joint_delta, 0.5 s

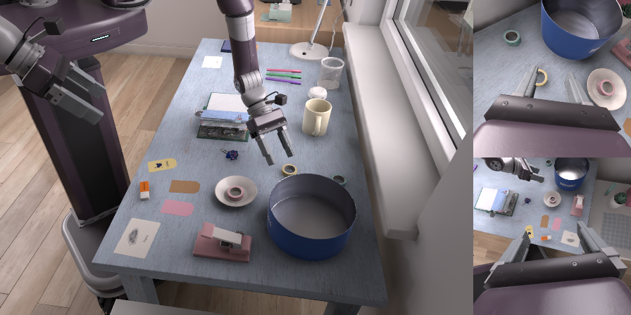R joints -6 19 17 137 117 39 2, 374 -31 316, 33 60 -73, 91 -40 8, 94. L joints 33 56 59 56 -44 -42 -172, 512 360 66, 75 -7 -66, -9 -100 0, 54. Torso joints 813. Camera 1008 -173 706, -59 45 -67, 60 80 1

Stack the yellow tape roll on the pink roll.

L507510500480555515494500
